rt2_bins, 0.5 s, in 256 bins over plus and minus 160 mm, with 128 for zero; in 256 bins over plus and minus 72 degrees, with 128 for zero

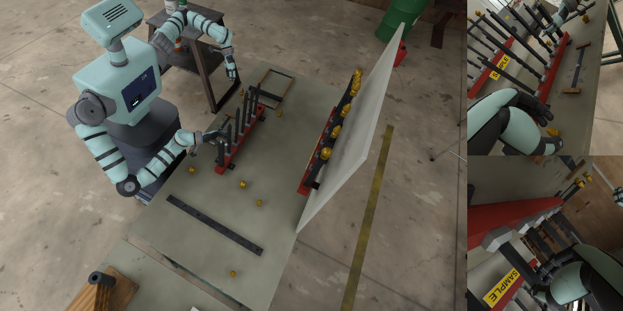R 500 44 130, 100 1 0, -1 100 -6, 7, tips 14 30 104, 20 50 105, 5 49 105. L 299 418 141, 1 0 -100, -82 58 0, 24, tips 13 -21 104, 20 -57 105, 5 -58 105. Base. Camera 805 -524 1015, -24 49 -84, 88 48 4

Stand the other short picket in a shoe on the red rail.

0 128 128 128 128 128 128 204 127 110 133 129 140 131 128 139 131 128 128 128 128 128 128 181 128 128 128 128 128 128 128 128 128 128 128 128
